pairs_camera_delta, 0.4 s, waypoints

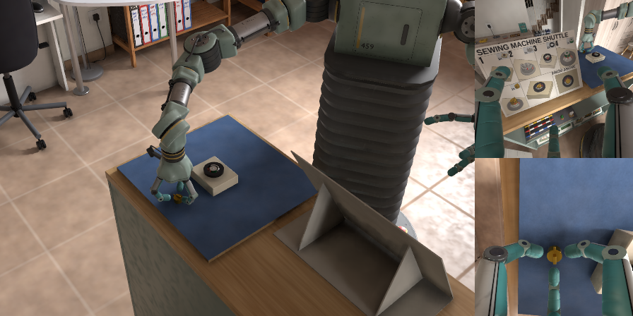R -164 107 1548, 0 76 65, 94 -22 26, 37, tips 0 -26 133, 23 13 133, -23 14 132. L 503 -22 1342, -89 46 2, -43 -84 34, 142, tips 0 82 147, 71 -41 147, -71 -41 147. Base. Camera 1114, 0 -76 -65

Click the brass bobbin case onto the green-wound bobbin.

R: position x=+0 y=+3 z=+3 rotation rx=-0.3 ry=+0.4 rz=+0.2 grip=-1 thumb thumb_x=+0 thumb_y=+2 thumb_z=+0 index index_x=-2 index_y=-1 index_z=+0 middle middle_x=+2 middle_y=-1 middle_z=+0 | L: position x=+0 y=+0 z=+0 rotation rx=-0.1 ry=+0.0 rz=+0.0
